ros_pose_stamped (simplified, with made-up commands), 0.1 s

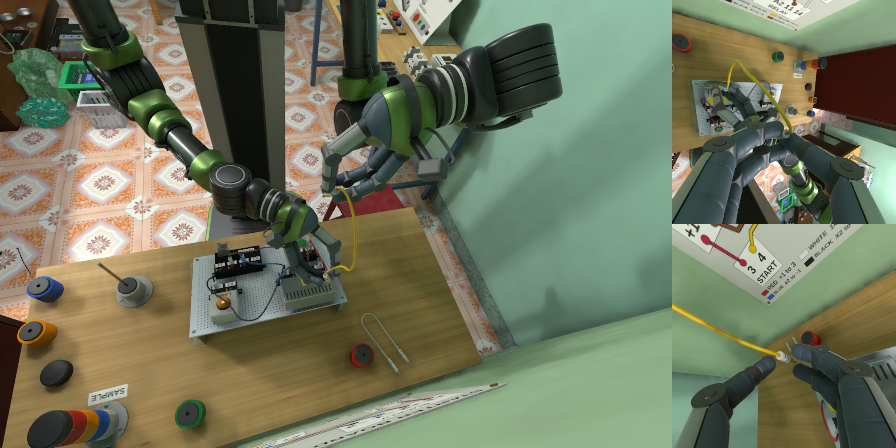R 518 195 241, 67 53 -52, 10 -76 -64, 16, tips 0 -17 146, 12 16 147, -12 16 147. L 493 182 482, 17 -57 -80, 9 -80 59, 0, tips 0 6 145, 12 -9 145, -12 -1 143. Base. Camera 733 119 801, -49 16 -86, 9 99 13
right_pose: {position: {x: 0.5184, y: 0.1948, z: 0.2414}, orientation: {x: -0.869, y: 0.080, z: -0.356, w: 0.335}}
right_gripper: {position: 0.0163}
right_thumb: {thumb_x: 0.0000, thumb_y: -0.0173, thumb_z: 0.1458}
right_index: {index_x: 0.0115, index_y: 0.0164, index_z: 0.1466}
right_middle: {middle_x: -0.0115, middle_y: 0.0159, middle_z: 0.1468}
left_pose: {position: {x: 0.4925, y: 0.1822, z: 0.4821}, orientation: {x: 0.947, y: 0.069, z: 0.068, w: 0.306}}
left_gripper: {position: 0.0000}
left_thumb: {thumb_x: 0.0000, thumb_y: 0.0064, thumb_z: 0.1445}
left_index: {index_x: 0.0115, index_y: -0.0089, index_z: 0.1455}
left_middle: {middle_x: -0.0115, middle_y: -0.0014, middle_z: 0.1427}
base: {forward: 0.0000, left: 0.0000, turn_left: 0.000}

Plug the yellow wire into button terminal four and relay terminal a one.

right_pose: {position: {x: 0.5169, y: 0.1939, z: 0.2416}, orientation: {x: -0.867, y: 0.080, z: -0.357, w: 0.338}}
right_gripper: {position: 0.0172}
right_thumb: {thumb_x: 0.0000, thumb_y: -0.0183, thumb_z: 0.1461}
right_index: {index_x: 0.0115, index_y: 0.0163, index_z: 0.1472}
left_gripper: {position: 0.0004}
left_thumb: {thumb_x: 0.0000, thumb_y: -0.0046, thumb_z: 0.1397}
left_index: {index_x: 0.0115, index_y: 0.0102, index_z: 0.1353}
left_middle: {middle_x: -0.0115, middle_y: 0.0035, middle_z: 0.1400}
base: {forward: 0.0001, left: 0.0000, turn_left: 0.000}
